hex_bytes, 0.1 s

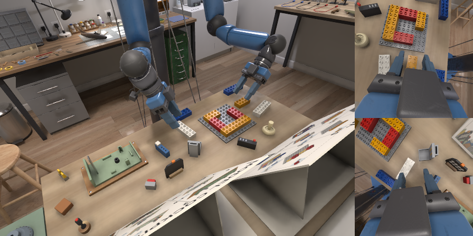R -40 429 487, 44 89 -6, -13 0 -99, 50. L 229 468 663, -57 71 -40, -57 0 82, 50. Base. Camera 530, -5 66 75, 100 8 0

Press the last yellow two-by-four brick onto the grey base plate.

80080080080080080078280580980C7FA72F7FC778800800800
